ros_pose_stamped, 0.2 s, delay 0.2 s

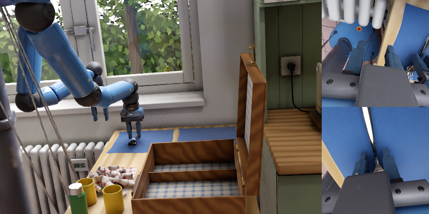R 402 188 28, 0 0 -100, 93 -38 0, 29. L 276 295 102, 0 0 -100, 93 -38 0, 42. Base. Camera 104 -1522 659, 23 93 -28, 96 -27 -10
right_pose: {position: {x: 0.4018, y: 0.1875, z: 0.0277}, orientation: {x: -0.829, y: -0.559, z: -0.001, w: 0.002}}
right_gripper: {position: 0.0293}
left_pose: {position: {x: 0.2764, y: 0.2953, z: 0.1023}, orientation: {x: 0.829, y: 0.559, z: 0.001, w: 0.000}}
left_gripper: {position: 0.0419}
base: {forward: 0.0000, left: 0.0000, turn_left: 0.000}

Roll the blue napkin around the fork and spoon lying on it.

right_pose: {position: {x: 0.4012, y: 0.1873, z: 0.0320}, orientation: {x: -0.830, y: -0.558, z: -0.001, w: 0.002}}
right_gripper: {position: 0.0296}
left_pose: {position: {x: 0.2763, y: 0.2955, z: 0.1022}, orientation: {x: 0.829, y: 0.559, z: 0.001, w: 0.000}}
